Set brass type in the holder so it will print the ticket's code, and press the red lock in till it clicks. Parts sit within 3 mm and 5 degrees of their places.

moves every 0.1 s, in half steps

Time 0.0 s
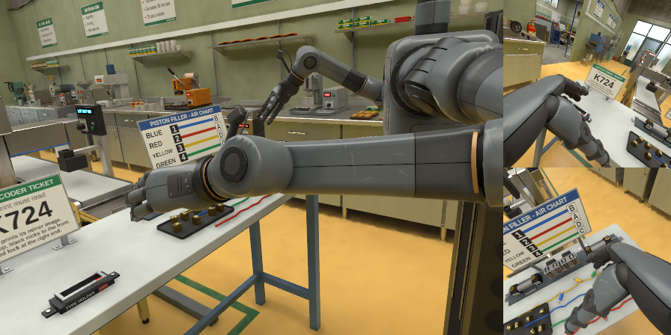C518 R510545542441568457478538590096t517487622i529606624m506607625r482607621e622542558 L463554386478554581598508521096t517513622i529394623m506393625r482393621e579522313

hold
R500494500 L500494500
R500482500e500482500 L500482500e500482500
R500464500e500464500 L500466500e500464500
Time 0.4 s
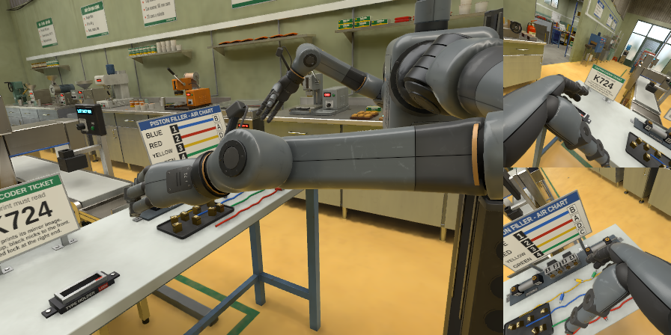C518 R510542542441568457478538590096t517487622i529606624m506607625r482607621e622541558 L463551386478554581598508521096t517513622i529394623m506393625r482393621e579521313

R500452500e499454502 L500452500e500454500
R500450500e498454501 L501450498e500452500
R500452500e498456501 L502454501e500454500
R500460500e500460500 L500458500e500458500
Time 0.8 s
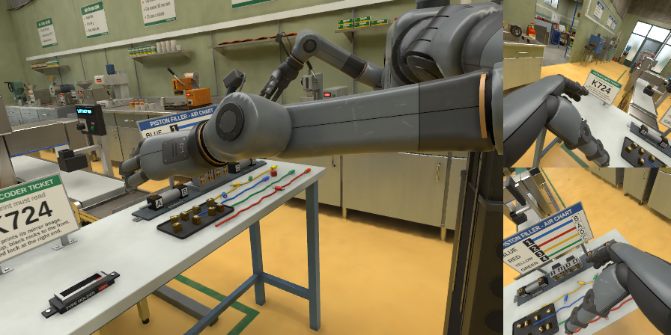C518 R510532542441568457478538590096t517487622i529606624m506607625r482607621e621531558 L463541386478554581598508521096t517513622i529394623m506393625r482393621e579510312

R500464500e502462499 L500462500e500462500
R500472500e505466495 L500472500e500468500
Re505480497 L500486500
hold
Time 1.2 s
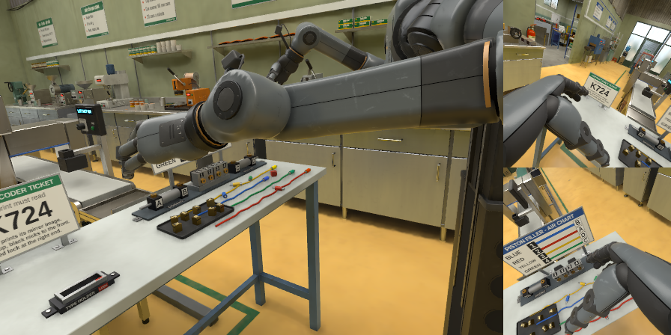C518 R510527542441568457478538590096t517487622i529606624m506607625r482607621e622524558 L463535386478554581598508521096t517513622i529394623m506393625r482393621e579504313

hold
hold
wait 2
Lm500507500r500502500
Lm500533495r502520501
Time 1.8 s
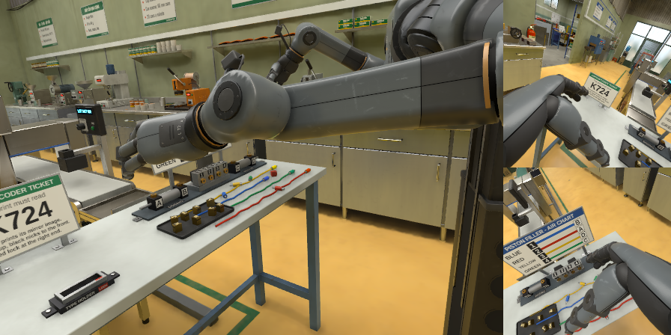C518 R510526542441568457478538590096t517487622i529606624m506607625r482607621e622524558 L463535386478554581598508521096t517513622i529394623m506394625r482393621e579504313

Lm500555474r504551488
Li500501500m500552458r505562459
Lm500529461r503544450
hold
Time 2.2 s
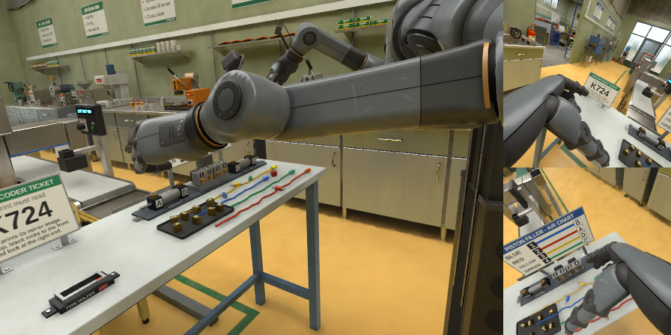C518 R510526542441568457478538590096t517487622i529606624m506607625r482607621e622524558 L463535386478554581598508521071t517513622i529395624m506454586r487458586e579504313

Lm500503491
Lm500501494r500501494
Lr500500495
L498504499498500499500r500499496
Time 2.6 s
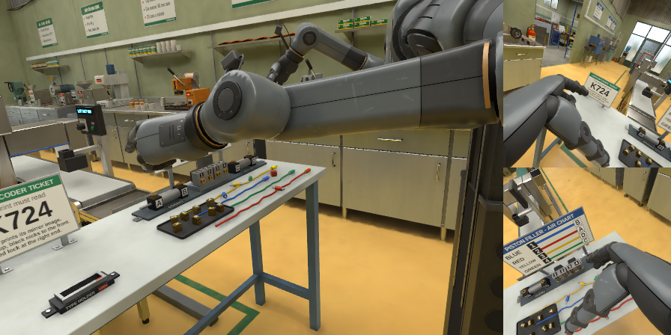C518 R510526542441568457478538590096t517487622i529606624m506607625r482607621e622524558 L463535386478554581598508521071t517513622i529395624m506456576r487461570e579504313

L495510495494500500500e496506501
L491522489488502499500e494512500
L486534484482504499500e485516502
L483544481478506498500e480520503
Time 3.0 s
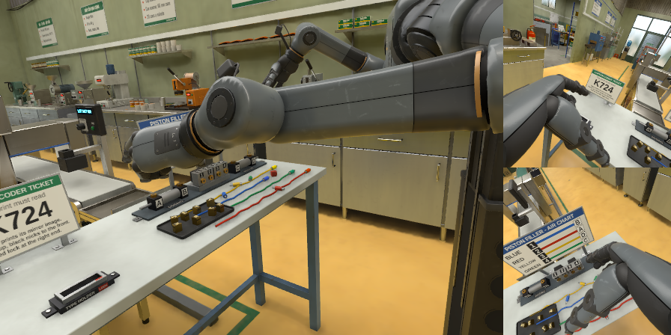C518 R510526542441568457478538590096t517487622i529606624m506607625r482607621e622524558 L461540384480561577598509519071t517513622i529395624m506456575r487460567e577506313

L483554479472508496500e478526504
L485562481469514493500e469528506
L490568485465522492500e467532507
L494572490465530490500e462534510
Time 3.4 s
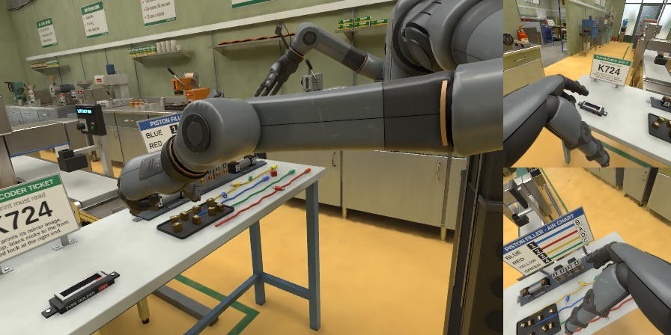C518 R510526542441568457478538590096t517487622i529606624m506607625r482607621e622524558 L458554379491578562600507506071t517513622i529395624m506456575r487460567e570512314

L501572496465536490500e455530512
L508566502465544490500e452526514
L514560510470552489500e448524516
L517550515476560491500e445520518
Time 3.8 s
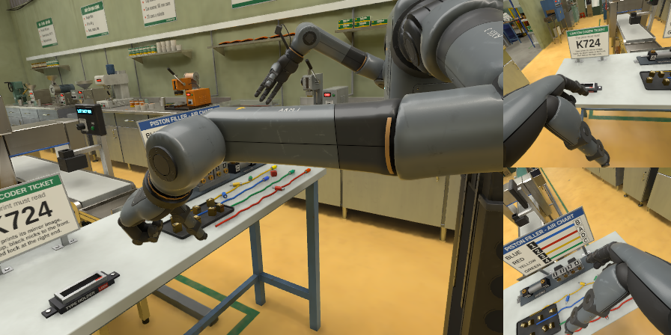C518 R510526542441568457478538590096t517487622i529606624m506607625r482607621e622524558 L461570379514590540596497472071t517513622i529395624m506456575r487460567e560519317

L520540518479564494500e445516520
L521530521485564496500e448514521
L523520521490564497500e450510521
L522510519496562499500e453504520
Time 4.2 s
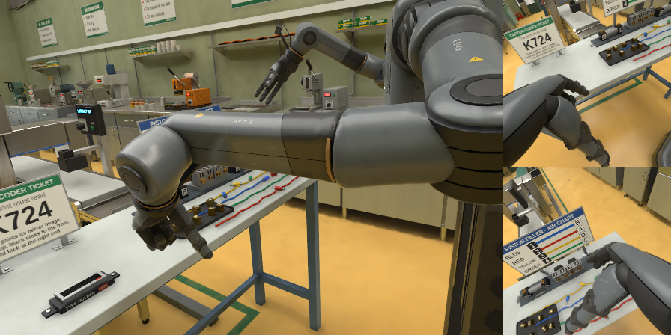C518 R509526542441568457478538590096t517487622i529606624m506607625r482607621e622524558 L466578382532593517572488431071t517513622i529395624m506456575r487460567e548522321

L518502518500558500500e457502519
L515498515502552501500e460500518
L511496512504542501500e469498514
L508494509504532501500e476498512
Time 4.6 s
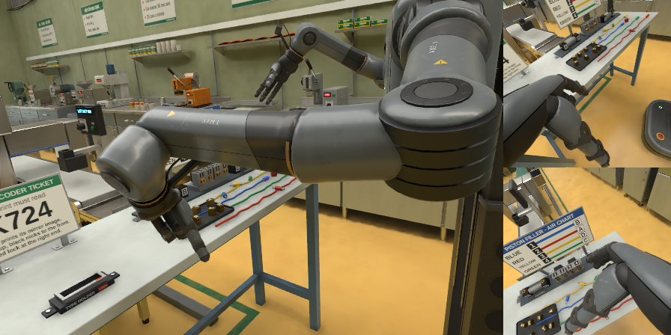C518 R509527542441568457478538590096t517487622i529606624m506607625r482607621e622524558 L469578385536593504539489409071t517513622i529395624m506456575r487460567e540522325

L505496505504524501500e483500510
L503498503502512501500
hold
hold
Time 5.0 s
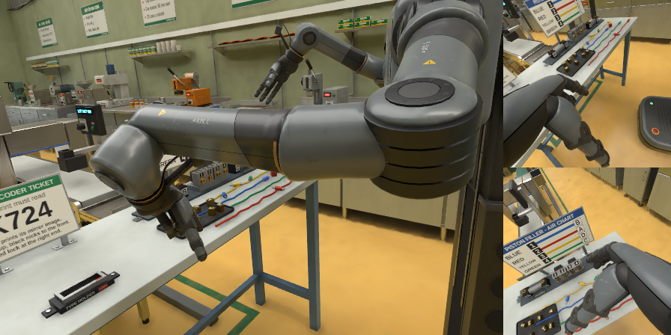C518 R510526542441568457478538590096t517487622i529606624m506607625r482607621e622524558 L470577386536593502529490405071t517513622i529395624m506456575r487460567e538522326

L500498500500500500500
B501500497
B504500488
B508500474
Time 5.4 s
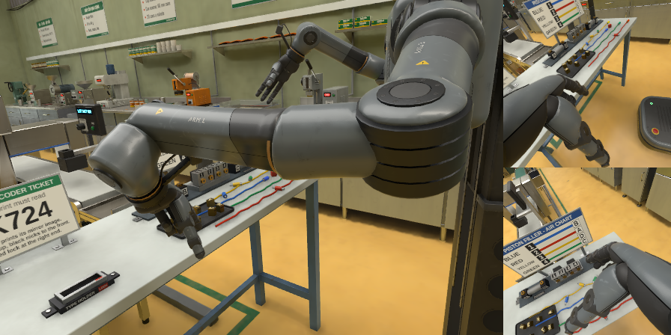C518 R511526544440568458480538590096t517487622i529606624m506607625r482607621e623524558 L468577389536593501527491404071t517513622i529395624m506456575r487460567e536522327

R499500504 L497502503 B511500460
R500502506 B514499450
L498500506 B517499442
B520499435
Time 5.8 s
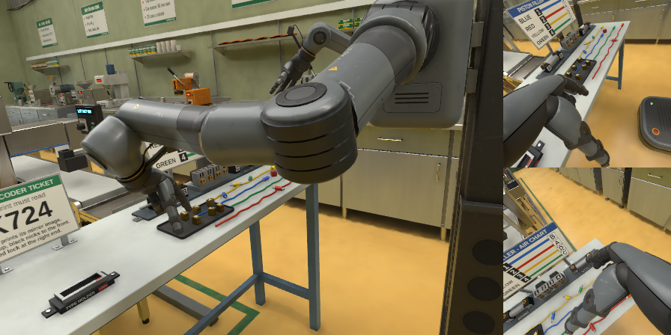C518 R524526561434568468494538592096t517487622i529606624m506607625r482607621e635524556 L457577415535593495511491401071t517513622i529395624m506456575r487460567e516522341

B522499430
L499500502 B522498426
R502500501 L499500502500502500500 B523498424
R504500501 B523498425
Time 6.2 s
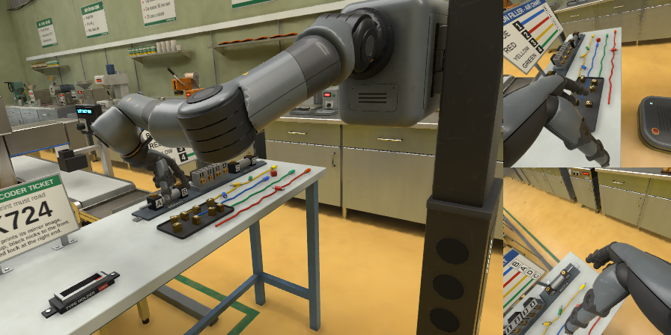C518 R543526578429568482513538592096t517487622i529606624m506607625r482607621e653524551 L447577448534593488491491401071t517513622i529395624m506456575r487460567e488522368

B522498429
B520498433
B518499440
B516499450
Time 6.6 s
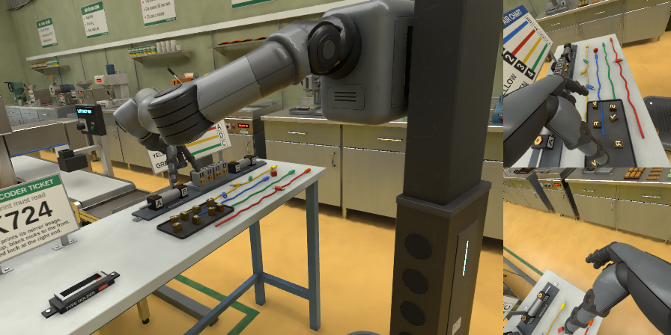C518 R566526592426568497532538587096t517487622i529606623m506607625r482607621e668524542 L446577485531593481470490405071t517513622i529395624m506456575r487460567e469522397

L501498496 B513499459
R499500498 B509499470
L501500496500498500500 B505499482
R499498498
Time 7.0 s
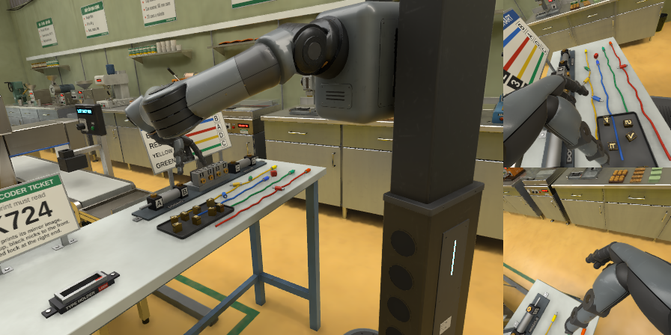C518 R578527597427568504540538583096t517487622i529606623m506607625r482607621e675524537 L448577502529593478461490408071t517513622i529395624m506456575r487460567e462522412

R497496497 L499498496
hold
hold
hold
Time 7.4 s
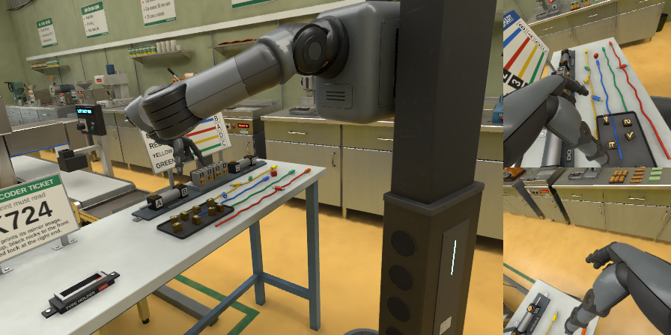C518 R577526596427568504540538584096t517487622i529606623m506607625r482607621e674524537 L448577501529593478462490408071t517513622i529395624m506456575r487460567e462522412

hold
hold
R501500498
hold
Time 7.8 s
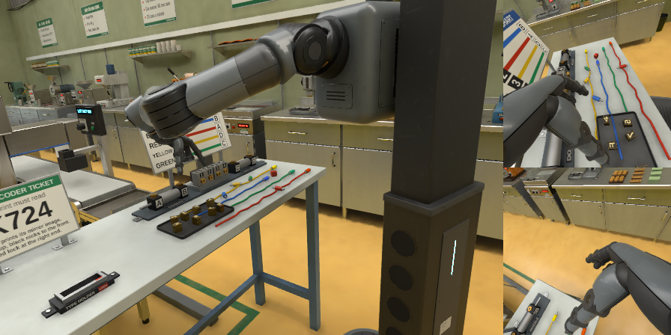C518 R577526596427568504540538583096t517487622i529606623m506607625r482607621e674524537 L448577501529593478462490408071t517513622i529395624m506456575r487460567e462522412

hold
L502504501t500497501i499508502 B500500500
L506512502t500492502i499514502
L510524501t500488502i499515501
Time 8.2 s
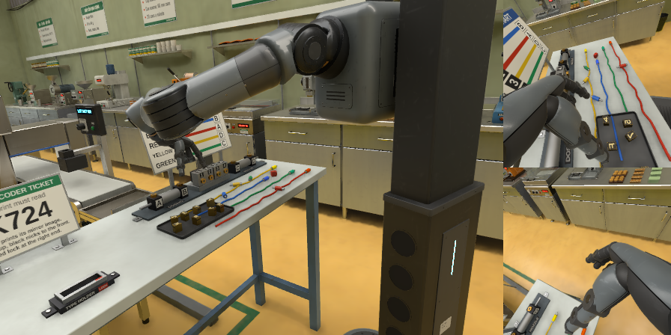C518 R577526597427568504540538583096t517487622i529606623m506607625r482607621e675524537 L449579502529593478462490408060t517508623i528405625m506456575r487460567e462523412

L512532501t500489501i499511500
L516544502t500489500i499510500
L522552504t500491500i499511500
L524554505500502500500t500490500i499511500
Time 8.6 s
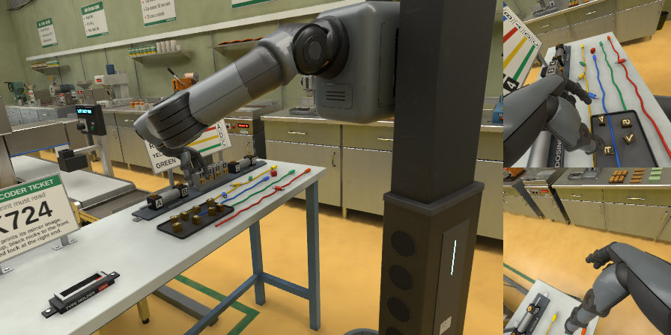C518 R577526597427568504540538583096t517487622i529606623m506607625r482607621e675524537 L452587502529593478462490408042t517496624i527417625m506456575r487460567e464527413

L522554504t500490500i499511500
L518546503t500491500i500505500
L514538502t500492500i500505500
L510526501t500492500
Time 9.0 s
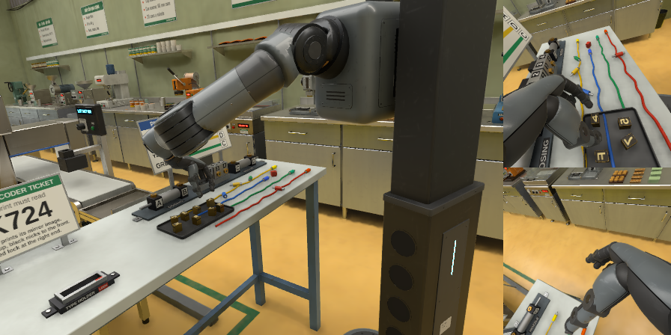C518 R577526597427568504540538583096t517487622i529606623m506607625r482607621e675524537 L456599503529593478461490409025t517484624i526428625m506456575r487460567e466532414

L506514502t500501499i500505499
L504506501t501488498i499515496m500500498r500500498
Lt500496500i500500499m500499500r500501500
Lt500490499i499506499m500500499r500500499
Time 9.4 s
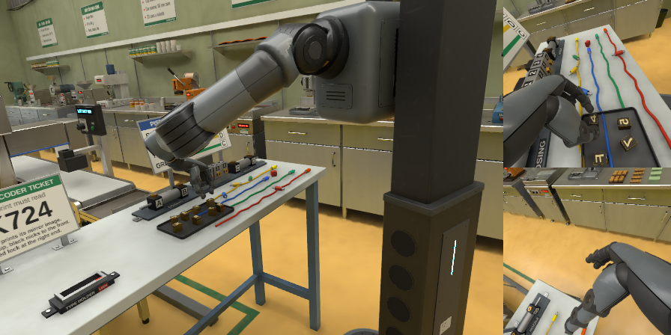C518 R577526597427568504540538583096t517487622i529606623m506607625r482607621e675524537 L457600503529593478461490408014t518476623i525435623m506456574r487460566e466533414

Lt499502501i501492502m500500501r500500501
hold
L501502502
L503506503
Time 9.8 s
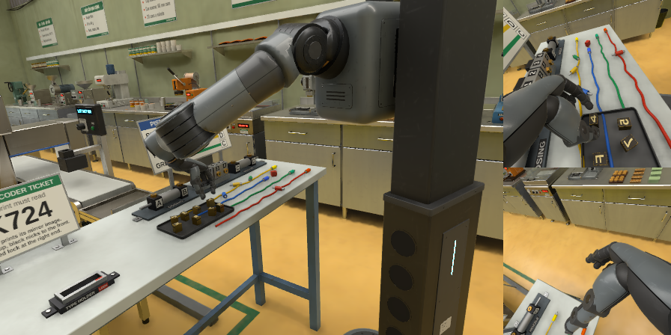C518 R577526597427568504540538583096t517487622i529606623m506607625r482607621e675524537 L457600504529593478461490408018t517478624i526430625m506456575r487460567e466533414

L505514504
L505520505
L503522503
L502520501t500494500i500503500
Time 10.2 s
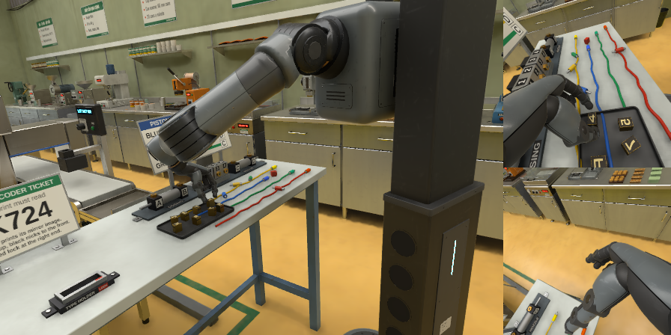C518 R577526597427568504540538583096t517487622i529606623m506607625r482607621e675524537 L458604504529593478461490408018t517478624i526430625m506456575r487460567e467535416

L500516500t500492500i499505500
L500508500
L500504500t500495500i499505500
Li499505500
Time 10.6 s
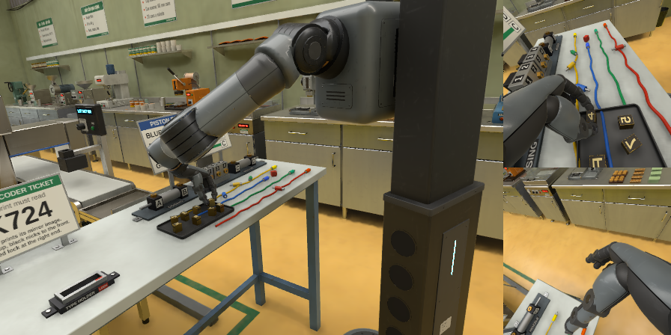C518 R577526597427568504540538583096t517487622i529606623m506607625r482607621e675524537 L458606504529593478461490408008t517470624i525435625m506456575r487460567e467536416

Lt501495499i500504499
Lt501490497i499509497m500500497r500500497
L500500500t502484495i499513495
Lm500500497r500500497
L500498500t502485495i499515495m500500497r500500497
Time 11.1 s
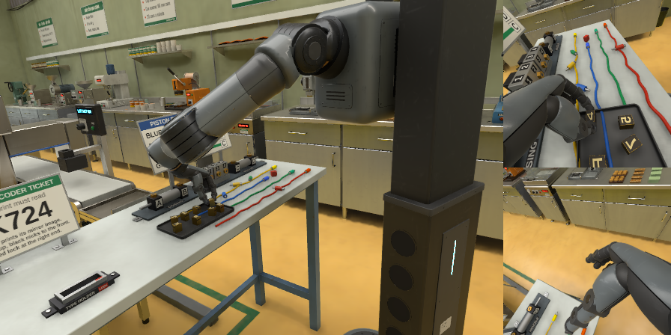C518 R577526597427568504540538583096t517487622i529606623m506607625r482607621e675524537 L458606504529593478461490408005t516468623i525437625m506456572r487460564e467536416

L500492500m500500497r500500497
L500484500m500500497r500500497
L500470500m500500497r500500497
L501458498500502500500
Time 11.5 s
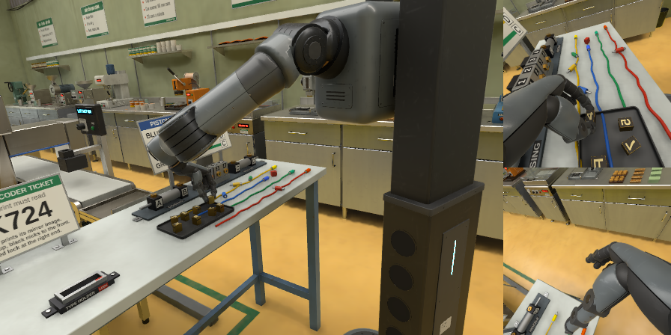C518 R577526597427568504540538583096t517487622i529606623m506607625r482607621e675524537 L458603505529593478461491408005t515468623i525437625m506456568r487460560e467534415

L493454488500506500500t504486496m500500497r500499497
L486454475498510499500
L472462451499520498500m500500497
L460470428497530497500m500499498r500499499
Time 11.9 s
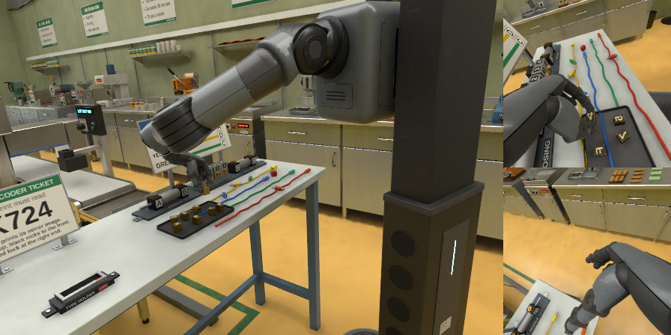C518 R578526597427568504540538583096t517487622i529606623m506607625r482607621e675524537 L455593498527593475453490412005t515468623i525437625m506456565r487459557e465529412

L450478411495536496500
L443482401495540496500
L442484396495542496500
L442484396495542496500e489466495
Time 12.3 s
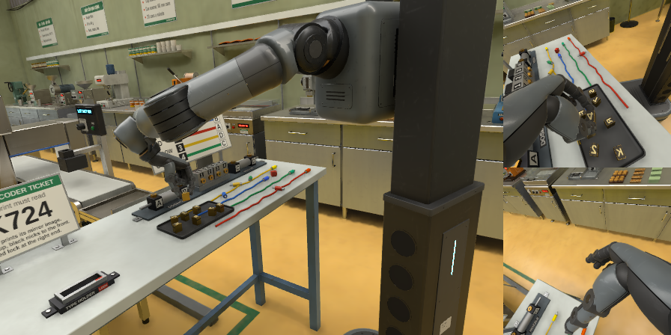C518 R577526597427568504540538583096t517487622i529606623m506607625r482607621e675524537 L443589477520592466430489430005t515468623i525437625m506455564r487458557e463522409

L444486397495542496500
L444486397494542498500
L445490393496542499500
L443494392498542499500
